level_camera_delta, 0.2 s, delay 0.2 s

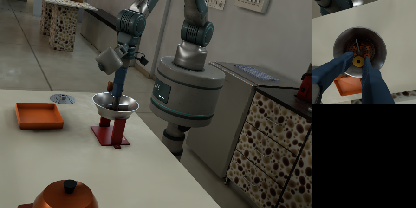R -52 398 1080, -1 100 0, -4 0 -100, 28. Camera 580, 8 35 93, 98 -22 0

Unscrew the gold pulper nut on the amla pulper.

R513499507500392499472
